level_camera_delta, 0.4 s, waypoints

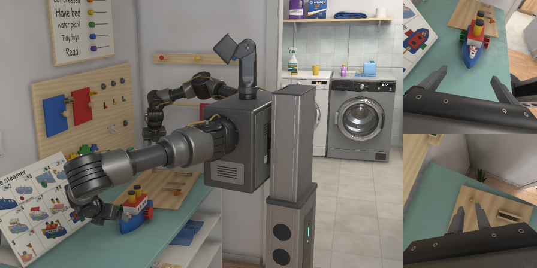R -254 642 2135, -12 91 39, 95 0 31, 26. L -334 687 1441, 19 62 76, 97 0 -24, 101. Base. Camera 792, -1 26 97, 100 2 0

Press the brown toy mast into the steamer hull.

R500500506501499501500 L500500500 B500500500
